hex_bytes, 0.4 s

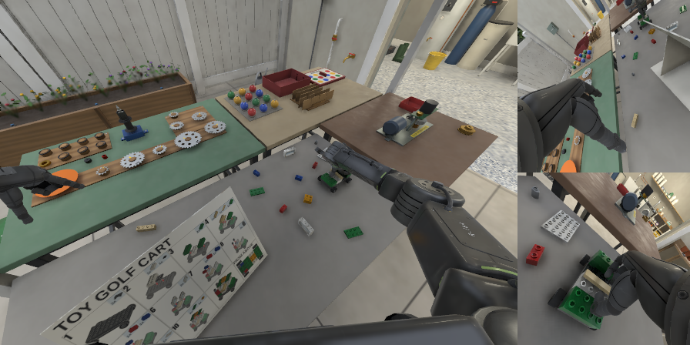R 342 611 525, 0 100 0, 86 0 52, 18, tips 14 18 90, 14 61 91, 5 36 62, -9 34 54, -18 32 49. L -440 341 214, 0 100 0, -52 0 -86, 61, tips 13 11 103, 13 -89 104, 6 -36 62, -9 -34 55, -18 -33 50. Base. Head -4 49. Camera 1434, 0 75 66, 100 0 0

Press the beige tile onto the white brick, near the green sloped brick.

800800800800800800DE380D8468048167B78008008008008017F38078008008008008008008008008003EB800800800800800800800800800800800800800800800800800800800800
